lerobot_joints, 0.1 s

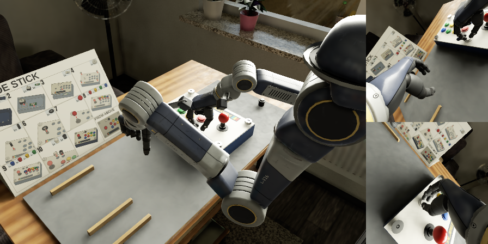R joints -1 19 -39 92 -1 -73 22, 446 23 87, 0 0 -100, 94 33 1, 6, tips 15 37 124, 24 56 125, 6 59 124, -10 41 61, -21 40 55. L joints 14 21 7 102 25 -98 -41, 452 251 160, 0 0 -100, -87 49 0, 45, tips 15 -16 124, 24 -77 125, 6 -77 125, -10 -40 65, -22 -39 59. Torso joints 684. Base. Camera -35 630 715, 53 -58 -62, -73 -68 2
{"right_j1.pos": -1.1, "right_j2.pos": 18.9, "right_j3.pos": -38.6, "right_j4.pos": 92.2, "right_j5.pos": -0.8, "right_j6.pos": -73.2, "right_j7.pos": 22.4, "right_grip.pos": 7, "right_thumb_x.pos": 15.3, "right_thumb_y.pos": 36.5, "right_thumb_z.pos": 123.5, "right_index_x.pos": 23.5, "right_index_y.pos": 56.3, "right_index_z.pos": 124.9, "right_middle_x.pos": 6.5, "right_middle_y.pos": 59.3, "right_middle_z.pos": 124.5, "right_ring_x.pos": -10.2, "right_ring_y.pos": 41.2, "right_ring_z.pos": 60.9, "right_little_x.pos": -21.3, "right_little_y.pos": 39.9, "right_little_z.pos": 55.4, "left_j1.pos": 14.0, "left_j2.pos": 20.7, "left_j3.pos": 6.7, "left_j4.pos": 102.0, "left_j5.pos": 25.1, "left_j6.pos": -97.9, "left_j7.pos": -40.9, "left_grip.pos": 47, "left_thumb_x.pos": 15.3, "left_thumb_y.pos": -16.4, "left_thumb_z.pos": 124.4, "left_index_x.pos": 23.9, "left_index_y.pos": -76.6, "left_index_z.pos": 125.3, "left_middle_x.pos": 6.2, "left_middle_y.pos": -76.6, "left_middle_z.pos": 125.1, "left_ring_x.pos": -10.2, "left_ring_y.pos": -40.3, "left_ring_z.pos": 65.5, "left_little_x.pos": -21.6, "left_little_y.pos": -38.9, "left_little_z.pos": 59.3, "t1.pos": 684.1, "forward.pos": 0.0, "left.pos": 0.0, "turn_left.pos": 0.0}

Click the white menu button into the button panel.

{"right_j1.pos": 0.7, "right_j2.pos": 20.4, "right_j3.pos": -36.9, "right_j4.pos": 98.6, "right_j5.pos": 2.2, "right_j6.pos": -79.9, "right_j7.pos": 18.2, "right_grip.pos": 39, "right_thumb_x.pos": 15.2, "right_thumb_y.pos": 20.2, "right_thumb_z.pos": 124.1, "right_index_x.pos": 23.6, "right_index_y.pos": 73.6, "right_index_z.pos": 125.5, "right_middle_x.pos": 6.5, "right_middle_y.pos": 73.7, "right_middle_z.pos": 125.6, "right_ring_x.pos": -10.2, "right_ring_y.pos": 40.1, "right_ring_z.pos": 66.0, "right_little_x.pos": -20.8, "right_little_y.pos": 38.4, "right_little_z.pos": 58.4, "left_j1.pos": 14.1, "left_j2.pos": 20.5, "left_j3.pos": 6.7, "left_j4.pos": 102.5, "left_j5.pos": 25.2, "left_j6.pos": -98.1, "left_j7.pos": -40.9, "left_grip.pos": 47, "left_thumb_x.pos": 15.3, "left_thumb_y.pos": -16.5, "left_thumb_z.pos": 124.4, "left_index_x.pos": 23.7, "left_index_y.pos": -77.0, "left_index_z.pos": 125.2, "left_middle_x.pos": 6.2, "left_middle_y.pos": -76.7, "left_middle_z.pos": 125.0, "left_ring_x.pos": -10.0, "left_ring_y.pos": -40.3, "left_ring_z.pos": 65.4, "left_little_x.pos": -21.3, "left_little_y.pos": -38.9, "left_little_z.pos": 59.1, "t1.pos": 684.3, "forward.pos": 0.0, "left.pos": -0.1, "turn_left.pos": 0.0}
